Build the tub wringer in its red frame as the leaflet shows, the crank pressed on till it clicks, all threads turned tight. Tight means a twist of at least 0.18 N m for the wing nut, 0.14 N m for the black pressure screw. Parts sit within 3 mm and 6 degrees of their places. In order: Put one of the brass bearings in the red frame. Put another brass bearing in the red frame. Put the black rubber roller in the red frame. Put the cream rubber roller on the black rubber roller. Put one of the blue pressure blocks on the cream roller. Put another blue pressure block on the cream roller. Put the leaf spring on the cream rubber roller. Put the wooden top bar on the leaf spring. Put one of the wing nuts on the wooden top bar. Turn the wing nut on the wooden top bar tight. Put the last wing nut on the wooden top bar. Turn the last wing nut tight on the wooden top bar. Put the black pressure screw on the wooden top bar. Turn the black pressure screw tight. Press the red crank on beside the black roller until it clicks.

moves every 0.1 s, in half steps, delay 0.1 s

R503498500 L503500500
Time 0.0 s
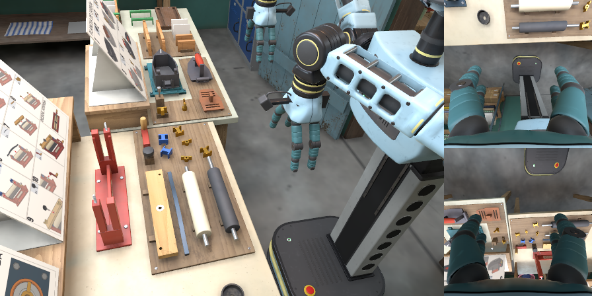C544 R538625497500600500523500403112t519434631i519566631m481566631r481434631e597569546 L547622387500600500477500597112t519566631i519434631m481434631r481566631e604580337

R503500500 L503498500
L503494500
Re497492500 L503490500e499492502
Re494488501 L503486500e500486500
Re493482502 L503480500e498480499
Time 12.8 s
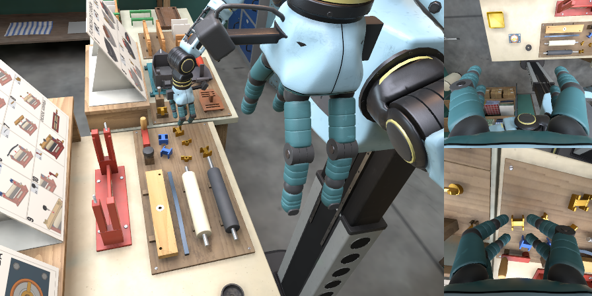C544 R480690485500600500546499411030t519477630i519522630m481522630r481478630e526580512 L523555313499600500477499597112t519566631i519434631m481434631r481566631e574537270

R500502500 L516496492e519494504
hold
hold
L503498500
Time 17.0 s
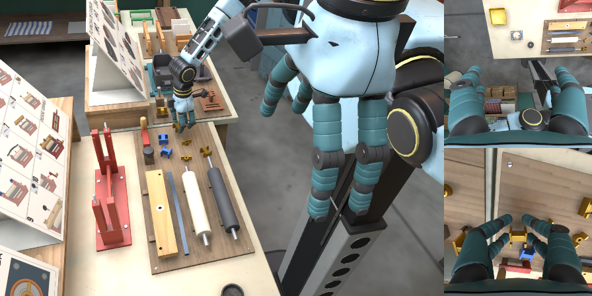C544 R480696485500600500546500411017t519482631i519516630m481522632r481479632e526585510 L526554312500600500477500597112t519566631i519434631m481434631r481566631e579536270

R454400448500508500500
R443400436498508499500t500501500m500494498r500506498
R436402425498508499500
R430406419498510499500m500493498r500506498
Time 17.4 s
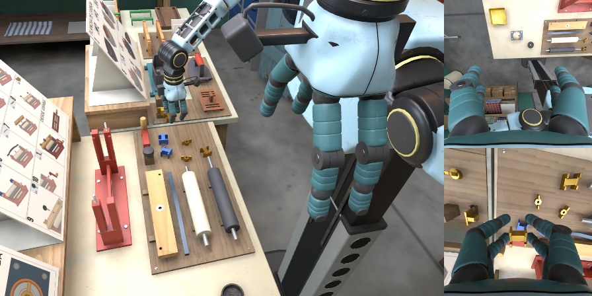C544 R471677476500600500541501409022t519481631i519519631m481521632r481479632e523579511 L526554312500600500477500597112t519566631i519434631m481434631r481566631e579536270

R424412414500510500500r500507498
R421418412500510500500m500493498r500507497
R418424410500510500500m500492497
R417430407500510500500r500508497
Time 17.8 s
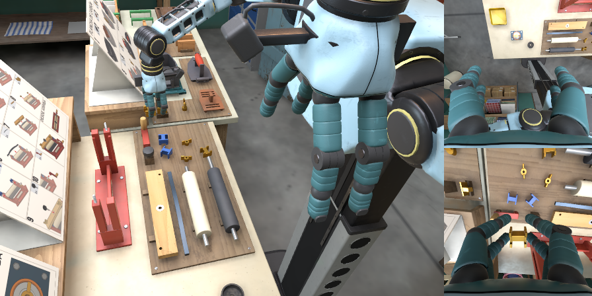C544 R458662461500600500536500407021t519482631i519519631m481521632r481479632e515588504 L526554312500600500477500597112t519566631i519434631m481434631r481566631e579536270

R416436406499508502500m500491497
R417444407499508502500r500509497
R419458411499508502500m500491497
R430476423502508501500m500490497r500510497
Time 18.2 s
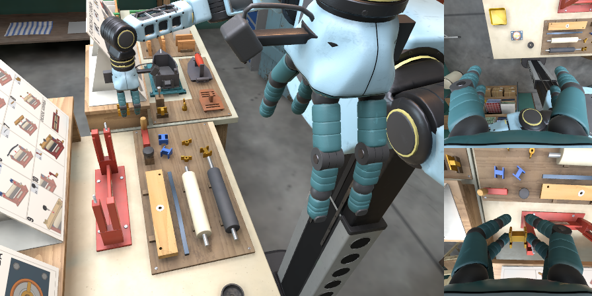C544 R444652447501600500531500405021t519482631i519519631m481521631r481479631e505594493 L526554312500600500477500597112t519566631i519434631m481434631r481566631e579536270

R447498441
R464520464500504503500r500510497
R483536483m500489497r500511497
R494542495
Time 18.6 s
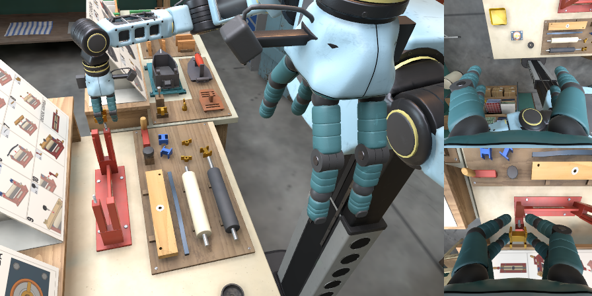C544 R433652435501600501527500404021t519482631i519519631m481521631r481479631e495597479 L526554311500600500477500597112t519566631i519434631m481434631r481566631e579537270

R500536500r500512497
R500526503m500488497
R503514502
Rm500487496r500513496
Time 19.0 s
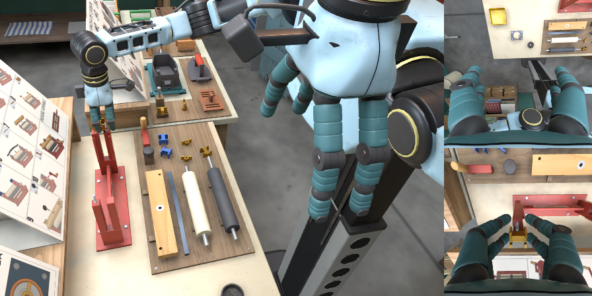C544 R432658435500600500527500404021t519482631i519519631m481521632r481480631e496598477 L526554311500600500477500597112t519566631i519434631m481434631r481566631e579537270

hold
Rm500487496
Rm500486495r500514496
hold
hold
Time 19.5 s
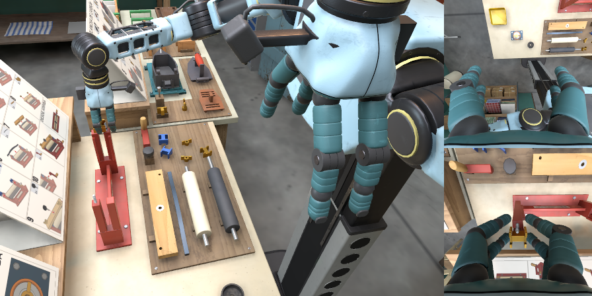C544 R432658435500600500527500404021t519482631i519519631m481520632r481480632e496599478 L526554311500600500477500597112t519566631i519434631m481434631r481566631e579537270

Rm500485495r500515495
hold
R502498501
Rr500516495
hold
Rm500484494r500516494
Rr500517494
hold
R502500501m500483494
R503504502
R503508502r500518493
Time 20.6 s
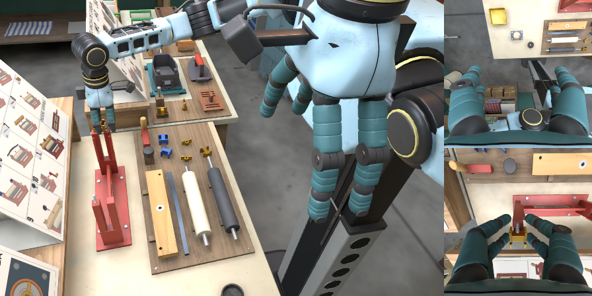C544 R432658435500600500527500404021t519482631i519519631m481520631r481480632e496599477 L526554311500600500477500597112t519566631i519434631m481434631r481566631e579537270

R503516502500498500500
R503524502m500482493
R503532502499498502500r500518493
R502536501497500508500r500519493
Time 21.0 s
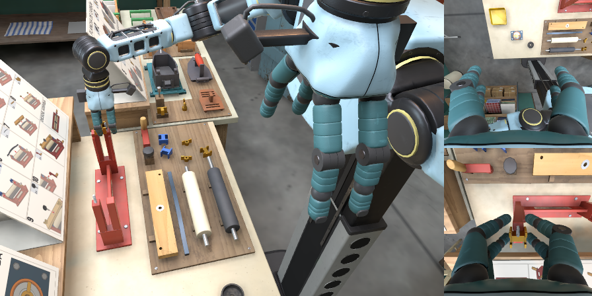C544 R432662435500600500528500404021t519482631i519519631m481520631r481480632e496600477 L526554311500600500477500597112t519566631i519434631m481434631r481566631e579537270

R503538502494500518500m500481493
R505536504493500530500
R505534504489500539500r500519492
R505534504488500543500r500520492
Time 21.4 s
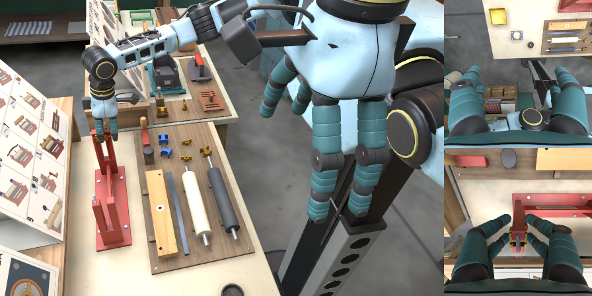C544 R432668435492600498528500404021t519482631i519519631m481520632r481480632e499602480 L526554311500600500477500597112t519566631i519434631m481434631r481566631e579537270

R506534502487500545500m500480492
R504536501487500545500
R504540501486500542500r500520492
R504542501487500538500m500479492
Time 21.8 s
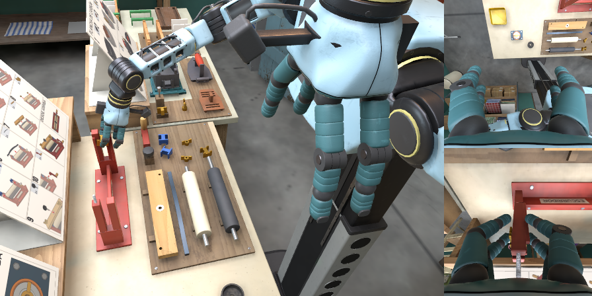C544 R432674435466594491528501404021t519482631i519519631m481520631r481480631e508604487 L527554311500600500477500597112t519566631i519434631m481434631r481566631e579537270

R504550501491500526500
R504556501494498515500
R504556501i500499500m500479491r500521491
R503550502500500503500m500478491
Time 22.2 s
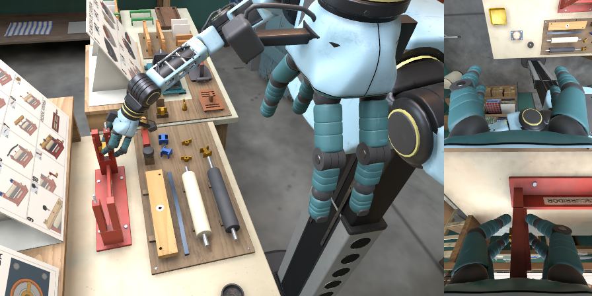C544 R432683435450585485528500404021t519482631i519519631m481520631r481480631e515608488 L526554311500600500477500597112t519566631i519434631m481434631r481566631e579536270

R502538501
R503524502
R502512501m500477491r500522491
hold
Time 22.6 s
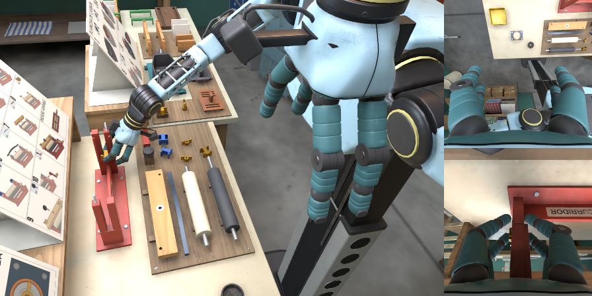C544 R432690435449585486528501404020t519482631i519518631m481520631r481480631e515610486 L526554311500600500477500597112t519566631i519434631m481434631r481566631e579537270

Rm500477490
hold
Rm500476490r500523491
hold
hold
Rr500523490
hold
Rm500475489r500524490
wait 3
Rm500474489r500525490
hold
Rr500525489
hold
Rt500492500i500508500m500481490r500518491
Rt500489500i500511500m500486492r500513493
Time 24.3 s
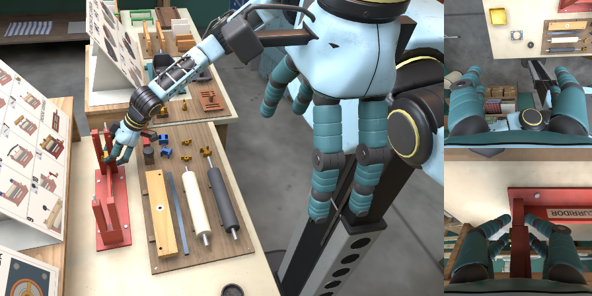C544 R432690435449585486528501404022t519481631i519519631m481520631r481480631e515611486 L526554311500600500477500597112t519566631i519434631m481434631r481566631e579537270

Rm500487492r500511493
R503498502m500489494r500510494
Rt500498500i500503500m500490495r500508496
Rm500492496r500507497
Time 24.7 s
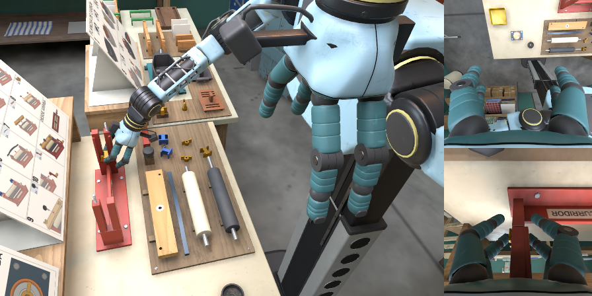C544 R432690435449585486528501404041t519471631i519529631m481520629r481479629e515611486 L526554311500600500477500597112t519566631i519434631m481434631r481566631e579537270

Rm500494497r500505498
Rm500495498r500504498
Rm500497499r500503499
Rm500498500r500501500
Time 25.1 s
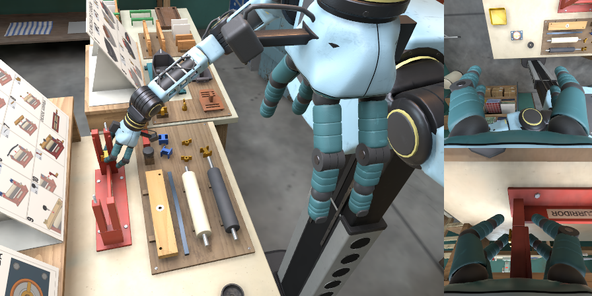C544 R432690435449585486528501404042t519471631i519529631m481521628r481479629e515611486 L526554311500600500477500597112t519566631i519434631m481434631r481566631e579537270

R504494501m500500501r500500501
R509488502m500501501r500498501
R516478505m500502501r500497501
R533464509m500504501r500496501
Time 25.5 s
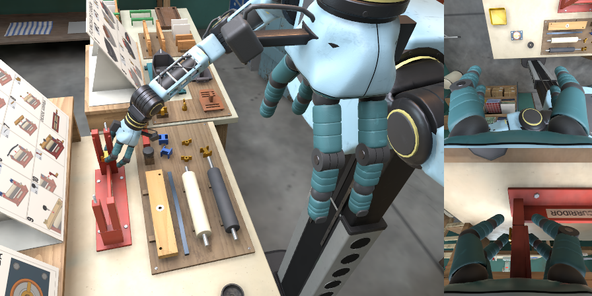C544 R433689435449585486528501404042t519471631i519529631m481522629r481477630e515610486 L526554311500600500477500597112t519566631i519434631m481434631r481566631e579537270

R551454515498504499500m500506501r500495501
R566448521491516496500m500506501r500495501
R575450523481534489500
R578458525468560479500m500503501
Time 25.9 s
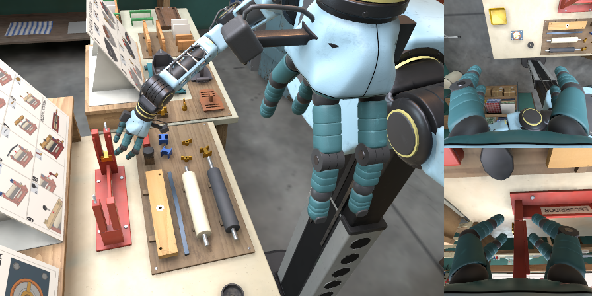C544 R442681438449585486522498403042t519471631i519529631m481527630r481472631e519606494 L526554311500600500477500597112t519566631i519434631m481434631r481566631e579537270

R580468526459582472500e539472541
R581478528454598468500
R583484529455604467500
R585488530458608466500
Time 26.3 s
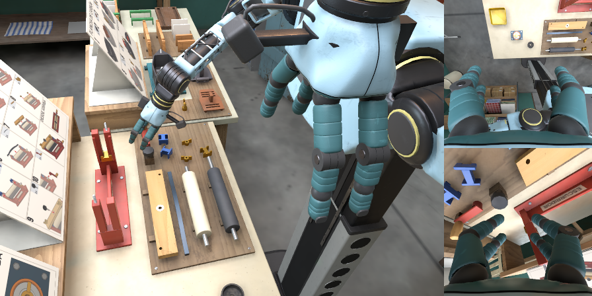C544 R456676442457589488472474407042t519471631i519529631m481530631r481471631e527601502 L526554311500600500477500597112t519566631i519434631m481434631r481566631e579537270

R585492530459610468500
R585494533463612470500
R585500533465612470500
R585504533470614470500
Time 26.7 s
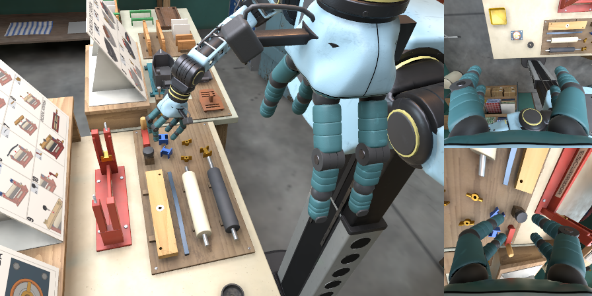C544 R471674448467594490418467453042t519471631i519529631m481530631r481471631e535598506 L526554311500600500477500597112t519566631i519434631m481434631r481566631e579536270

R583508532473614470500
R582514530477616471500
R582522530480616473500
R577534530485616474500
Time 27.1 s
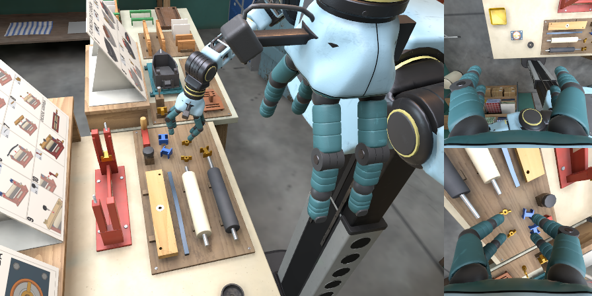C544 R485676453479597492404481522042t519471631i519529631m481530631r481471631e546597508 L526554311500600500477500597112t519566631i519434631m481434631r481566631e579536270

R570544527486614475500
R552558521491606478500
R537562514494588481500
R520554507497558488500
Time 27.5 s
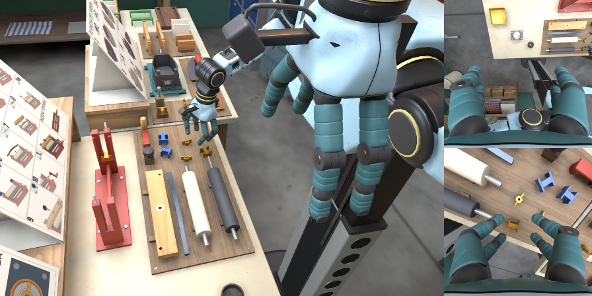C544 R496684457489599495438497578042t519471631i519529631m481530631r481471631e561604501 L527554311500600500477500597112t519566631i519434631m481434631r481566631e579536270

R509540502499530494500
R503522500
R502510501
hold
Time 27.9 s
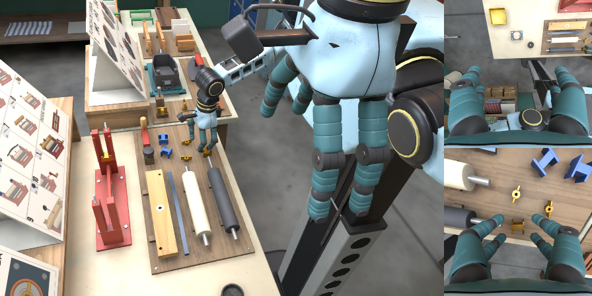C544 R498691457492600496454500589042t519471631i519529631m481530631r481471631e565610495 L526554311500600500477500597112t519566631i519434631m481434631r481566631e579536270

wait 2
Rt500501500i500499500m500498500r500501500
R502508501t500504499i500493499m500493499r500506499
R503518500t500516496i500476493m500475493r500524493
R503532500500498500500t500507499i500490498m500489498r500510498
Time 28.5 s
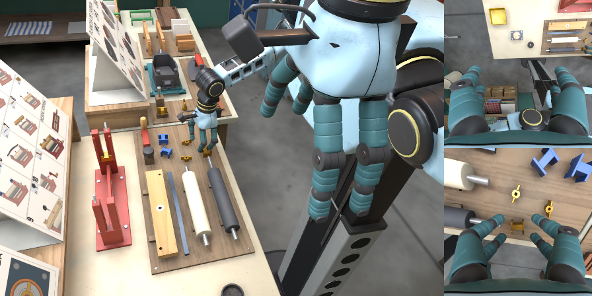C544 R498691458492600496454500589040t519472631i519528631m481528631r481472631e565610495 L526554311500600500477500597112t519566631i519434631m481434631r481566631e579536270

R503542500t500498501i500503501m500503501r500497501
R502544501
R502540501
R502528501
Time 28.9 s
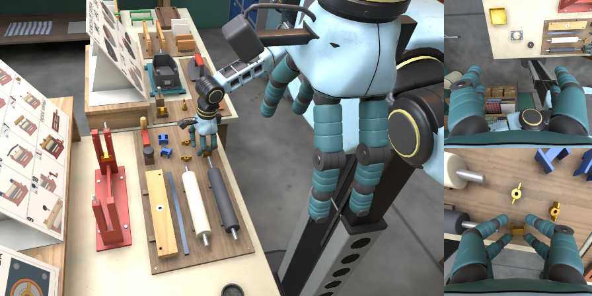C544 R498699458492600496453500588032t519475631i519523631m481523631r481477630e564613492 L526554311500600500477500597112t519566631i519434631m481434631r481566631e579536270

R503520500
hold
hold
R502502501
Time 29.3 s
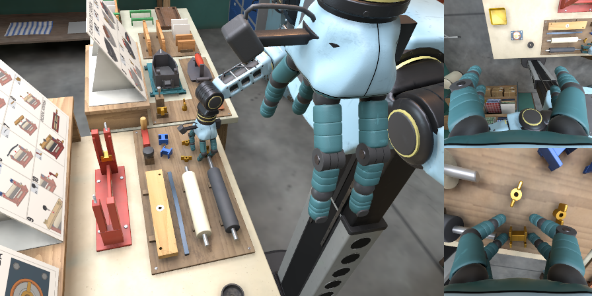C544 R498702458492600496453500588036t519474631i519526631m481526631r481475631e563613491 L526554311500600500477500597112t519566631i519434631m481434631r481566631e579536270

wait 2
R500500500
hold
Rr500499501
hold
Rt500505500i500495500m500495500r500504500
Rr500505500
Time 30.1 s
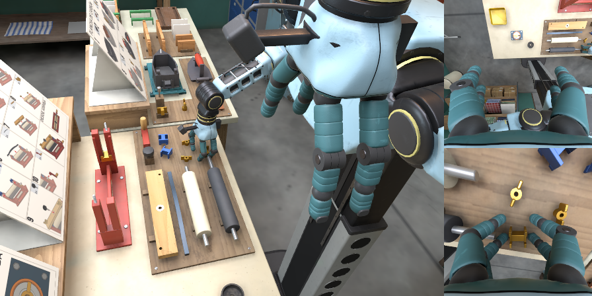C544 R498702458492600496453500588036t519474631i519526631m481526631r481474631e563613491 L527554311500600500477500597112t519566631i519434631m481434631r481566631e579536270

Rt500505500i500495500m500495500r500506500
Ri500498500m500498500r500502500
Rt500509497i500486495m500485495r500514495
Rt500520492i500470486m500468485r500531485
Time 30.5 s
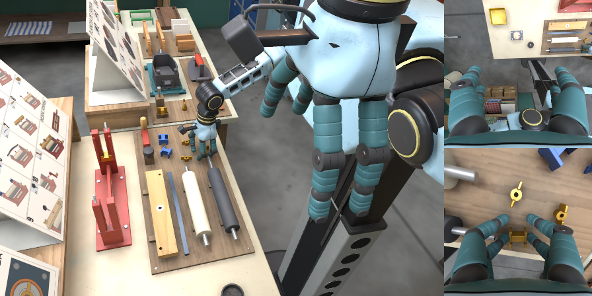C544 R498702457492600496453500588023t519480631i519519631m481521631r481479631e563614491 L526554311500600500477500597112t519566631i519434631m481434631r481566631e579536270

Rt500528485i500460474m500457472r500543473
Rt500518491i500473483m500462477r500538478
R502494501t500489505i500517507m500499500r500502500
R502484501t500488506m500499501r500502501
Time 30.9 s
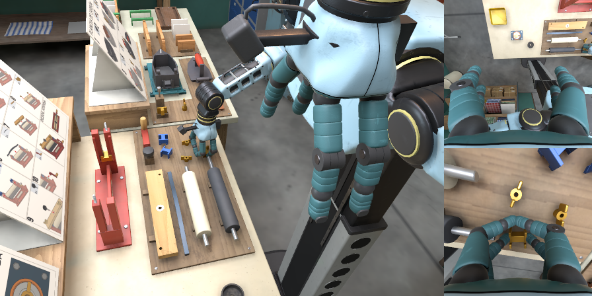C544 R498702458492600496453500588000t519492626i519502624m481519631r481480631e563614491 L526554311500600500477500597112t519566631i519434631m481434631r481566631e579536270

R501468498500494500500t500488505i500517507
R499452494501484498500t500494502r500504500
R491434481503464500500i500504501m500496499r500505499e472476534
R480420466504442498500m500495499
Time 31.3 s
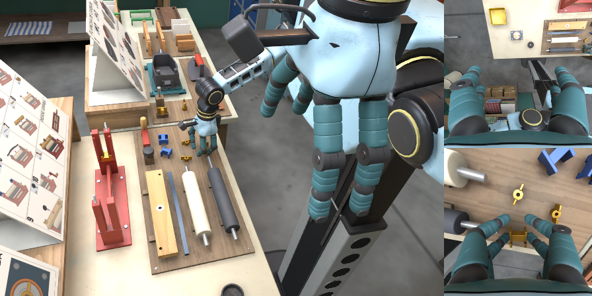C544 R498695456493600496445499584022t519480631i519519631m481522632r481479632e563611494 L527554311500600500477500597112t519566631i519434631m481434631r481566631e579536270

R467410444507420498500r500506498
R455406422508402496500t500501499i500499500m500494498
R446408405508392496500t500501500
R441412395505388496500m500493498r500507498
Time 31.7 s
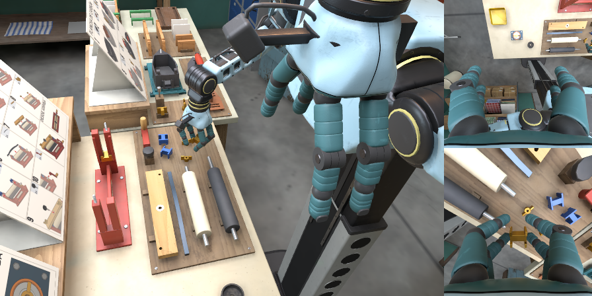C544 R492681446495600497414497551022t519481631i519519631m481521632r481479632e552609498 L527554312500600500477500597112t519566631i519434631m481434631r481566631e579536270

R437418389505388496500m500493498
R435422385504386495500m500492498
R433428381502386494500m500492497r500508498
R432430380502386494500m500491497
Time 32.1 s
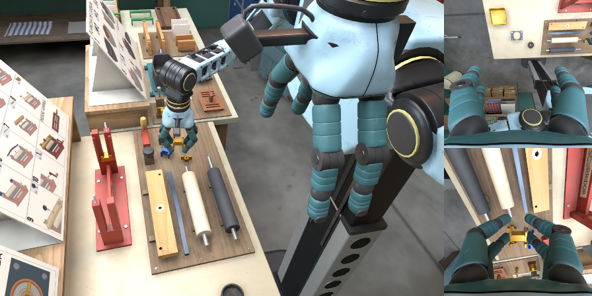C544 R479666425500600499403499477021t519481631i519518631m481521632r481479632e525615487 L526554311500600500477500597112t519566631i519434631m481434631r481566631e579536270

R433434379499386494500m500491497r500509497
R431438377499388494500m500491497
R431444377498388493500m500490497r500510497
R430448376496388495500
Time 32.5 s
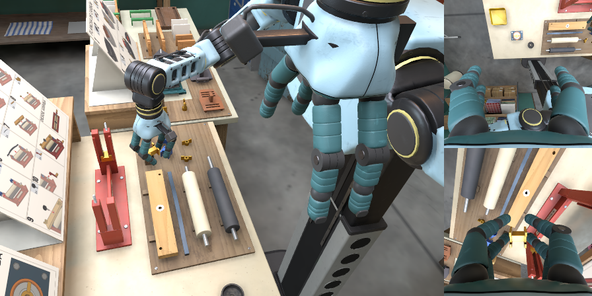C544 R468657406504600501433503426021t519481631i519518631m481521631r481479632e509614472 L526554311500600500477500597112t519566631i519434631m481434631r481566631e579536270

R430454379495390494500r500510497
R431464382494392495500m500489497r500511497
R438478395494404495500r500511496
R450498416494422498500m500488496
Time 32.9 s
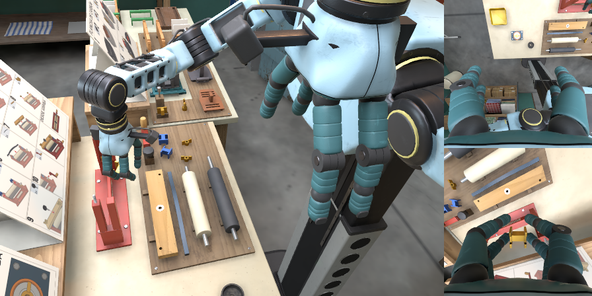C544 R456649384508600502494503400021t519481631i519518631m481521631r481479632e493605451 L526554311500600500477500597112t519566631i519434631m481434631r481566631e579536270

R466516445496446499500r500512496
R480534473496468499500
R492542491497484500500m500487496r500512496
R497540500r500513496
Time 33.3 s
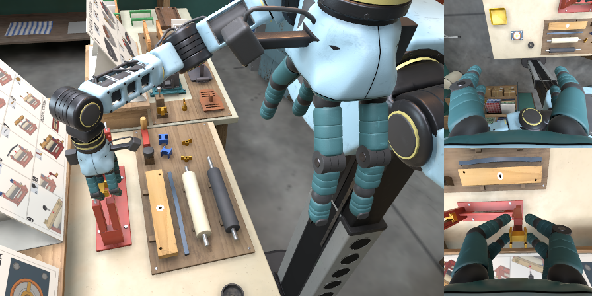C544 R449652375509600503526501403021t519481631i519518631m481521631r481480631e489598436 L526554311500600500477500597112t519566631i519434631m481434631r481566631e579536270

R500530503
R502516504m500486496
hold
Rm500486495r500514495
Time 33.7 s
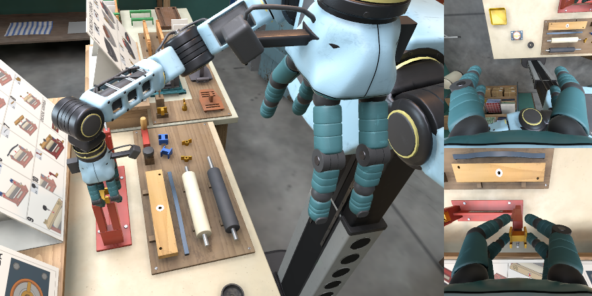C544 R449657374509600503527501404021t519481631i519518631m481520632r481480631e490599435 L526554311500600500477500597112t519566631i519434631m481434631r481566631e579537270

Rm500485495
Rr500515495
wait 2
Rm500484495r500516495
Rm500484494
hold
Rm500483494
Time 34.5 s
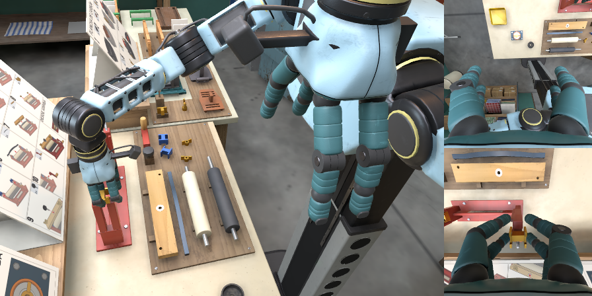C544 R449658375509600503527501404021t519481631i519518631m481520631r481480631e490599435 L526554311500600500477500597112t519566631i519434631m481434631r481566631e579537270

Rr500517494
hold
Rm500483494r500518494
hold
R502500504m500482493
R502504504499500502500r500518493
R502510504497498500500r500519493
R502518504
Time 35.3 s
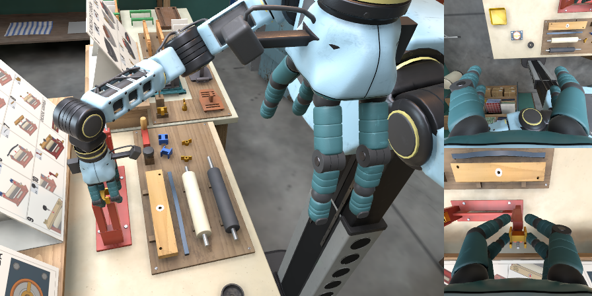C544 R449658375508600502527500404021t519481631i519518631m481520631r481480632e490599435 L526554311500600500477500597112t519566631i519434631m481434631r481566631e579537270

R500526503499498502500m500481493
R500532503498500506500r500520493
R502538504497500510500
R502538504493500522500r500520492
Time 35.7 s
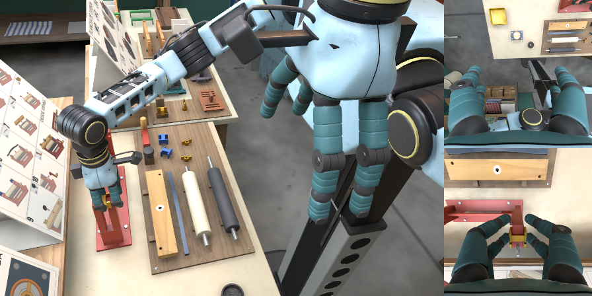C544 R449664375506600502528500404021t519481631i519518631m481520631r481480632e491601436 L526554311500600500477500597112t519566631i519434631m481434631r481566631e579537270

R505536504490500534500m500480493
R506532505486500542500r500521492
R506532505486500547500m500480492
R505534504484500548500m500479492
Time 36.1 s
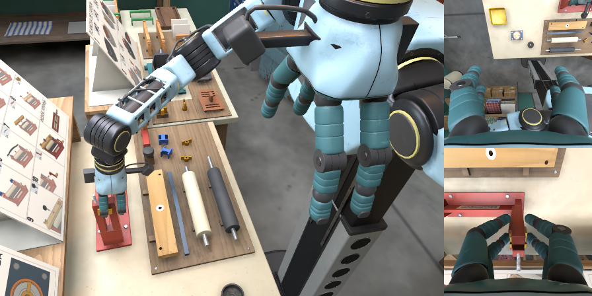C544 R449669375487599496528500404021t519481631i519518631m481520631r481480631e494606442 L527554311500600500477500597112t519566631i519434631m481434631r481566631e579537270

R505536504484500548500
R505536504486500547500r500521492
R505540504486500542500r500522491
R503548502490500530500m500478491
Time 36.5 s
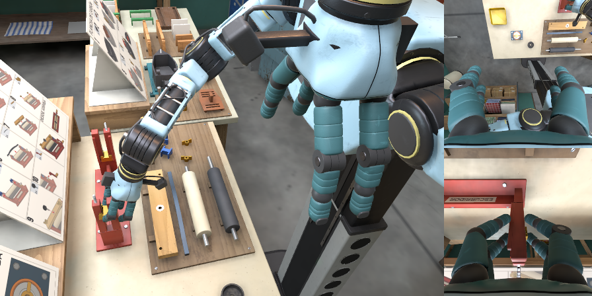C544 R449677375456589488528500404021t519481631i519518631m481520631r481480631e500613452 L526554311500600500477500597112t519566631i519434631m481434631r481566631e579537270

R503556502494498518500
R503558502
R503554502498500503500m500477491
R502540501
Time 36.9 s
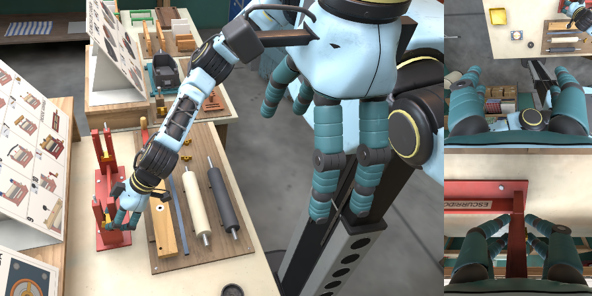C544 R449686375449585485528500404021t519481631i519518631m481520631r481480631e504616451 L526554311500600500477500597112t519566631i519434631m481434631r481566631e579537270

R502526501r500523491
Rm500476490
R502504504
R502502504r500523490
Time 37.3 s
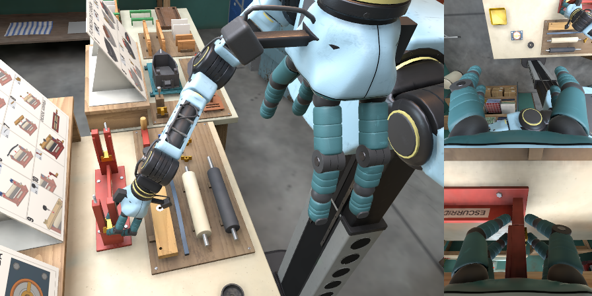C544 R449690375449585485528500404021t519481631i519518631m481520631r481480631e505617450 L526554311500600500477500597112t519566631i519434631m481434631r481566631e579537270

hold
Rm500475490
Rr500524490
Rm500475489
hold
Rm500474489
hold
hold
Rr500525489
Rm500473488
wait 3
Rm500472488
Rt500493500i500507500m500479490r500519491
Rt500483499i500518500m500490493r500507494
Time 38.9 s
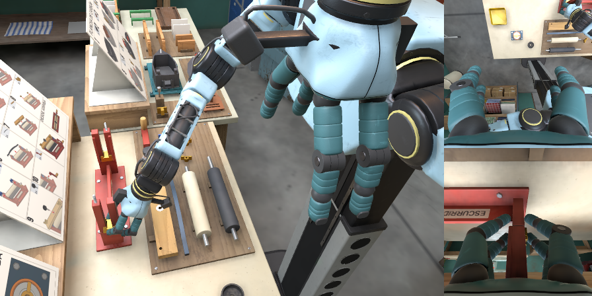C544 R449690375449585485528500404023t519480631i519519631m481520631r481480631e505617450 L526554311500600500477500597112t519566631i519434631m481434631r481566631e579537270

Rt500484500m500493494r500504495
Rm500496495r500502496
R503496502m500499497r500499498
Rm500501499r500497499
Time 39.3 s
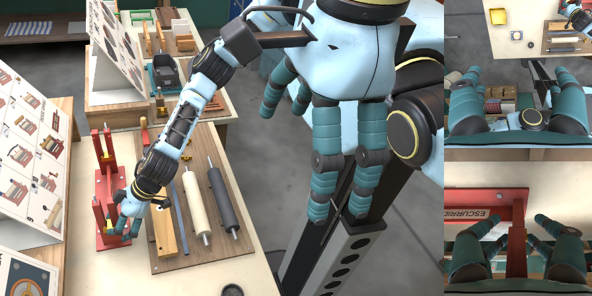C544 R449690375450585485528500404054t519465631i519535631m481521628r481479628e505617450 L526554311500600500477500597112t519566631i519434631m481434631r481566631e579537270

Rm500504500r500494500
Rm500506501r500493501
Rm500510503r500489503
Rm500511503r500490503
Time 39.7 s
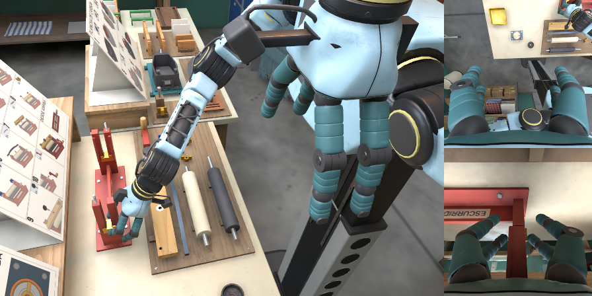C544 R449690375449585485528500404055t519464631i519536631m481525628r481473628e505617450 L527554311500600500477500597112t519566631i519434631m481434631r481566631e579537270

Rm500509502
Rm500506501
hold
hold
